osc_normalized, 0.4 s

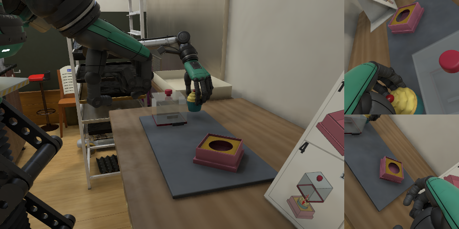R 389 -235 217, 2 2 -100, 80 59 3, 20, tips 17 22 107, 17 72 107, 7 43 74, -10 40 66, -21 39 59. L 575 249 77, 0 0 -100, -38 93 0, 47, tips 15 -16 124, 21 -78 125, 4 -79 125, -12 -73 122, -28 -74 109. Base. Camera 444 -629 341, 6 94 -34, 100 -6 -1

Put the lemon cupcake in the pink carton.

[0.000, 0.000, 0.000, 0.000, 0.000, 0.000, 0.58, 0.000, 0.000, 0.000, 0.000, 0.000, 0.000, 0.000, 0.000, 0.000, 0.000, 0.000, 0.000, 0.000, 0.000, 0.000, 0.026, -0.431, 0.212, 0.003, -0.003, 0.293, 0.33, 0.000, 0.000, 0.000, 0.000, 0.000, 0.000, 0.000, 0.000, 0.000, 0.000, 0.000, 0.000, 0.000, 0.000, 0.000, 0.000, 0.000, 0.000]
